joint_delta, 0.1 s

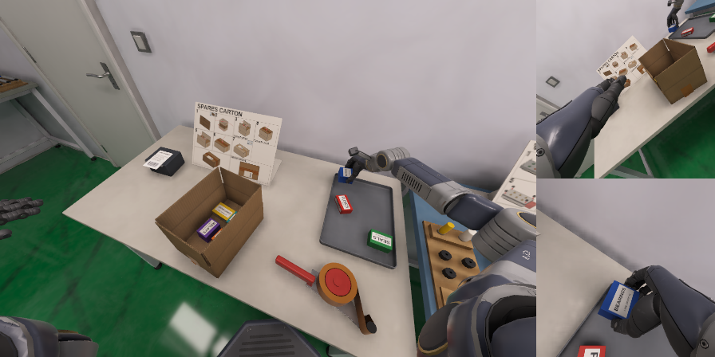R joints 54 74 -94 59 73 -39 31, 654 -370 849, 7 23 -97, 96 -28 0, 52, tips 15 13 124, 21 80 125, 4 80 125, -13 76 121, -27 76 110. L joints 102 58 -32 87 99 -115 -52, 279 501 1063, 21 -15 -97, -79 56 -26, 30, tips 56 -104 74, 27 -144 97, 4 -153 102, -18 -145 97, -40 -123 85. Torso joints 565. Base. Head -3 47. Camera 113 -4 1426, 68 -4 -73, -5 -100 0

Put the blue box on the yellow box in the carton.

R512559510577480442591485t500520497i499488498m500492499r500498500l500500500 L500501500500500500501500t499500500i500501501m500500500l500500500 T499 B500500500
